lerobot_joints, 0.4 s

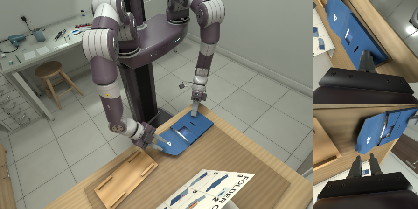R joints 50 47 45 80 -100 -43 55, 398 -358 873, 50 44 -74, -12 89 45, 26. L joints -29 70 17 101 -33 -46 84, 388 -94 821, 26 -59 -76, -30 70 -65, 0. Torso joints 810. Base. Camera 688 -623 1558, -50 46 -74, 73 68 -7
{"right_j1.pos": 49.7, "right_j2.pos": 46.7, "right_j3.pos": 45.1, "right_j4.pos": 79.6, "right_j5.pos": -100.4, "right_j6.pos": -42.8, "right_j7.pos": 54.7, "right_grip.pos": 27, "left_j1.pos": -28.9, "left_j2.pos": 69.5, "left_j3.pos": 16.8, "left_j4.pos": 101.2, "left_j5.pos": -33.0, "left_j6.pos": -46.5, "left_j7.pos": 83.6, "left_grip.pos": 0, "t1.pos": 810.3, "forward.pos": 0.0, "left.pos": 0.0, "turn_left.pos": 0.0}

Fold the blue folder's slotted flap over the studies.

{"right_j1.pos": 52.9, "right_j2.pos": 48.0, "right_j3.pos": 42.9, "right_j4.pos": 79.8, "right_j5.pos": -98.1, "right_j6.pos": -41.5, "right_j7.pos": 62.5, "right_grip.pos": 27, "left_j1.pos": -28.9, "left_j2.pos": 69.9, "left_j3.pos": 16.7, "left_j4.pos": 100.8, "left_j5.pos": -32.7, "left_j6.pos": -46.0, "left_j7.pos": 83.7, "left_grip.pos": 0, "t1.pos": 810.0, "forward.pos": 0.0, "left.pos": 0.1, "turn_left.pos": 0.0}
